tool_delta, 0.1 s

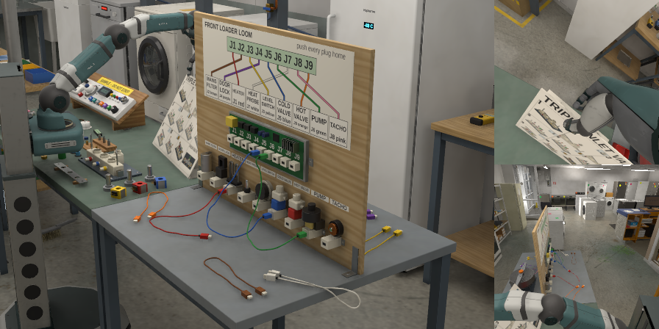R -227 688 3111, -47 87 -18, 79 50 35, 16, tips 15 24 124, 15 68 125, 6 44 74. Base. Camera 995, 0 33 94, 100 1 0

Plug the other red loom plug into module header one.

R527502513501500500501t500499500i500502500m499500500 B500500500
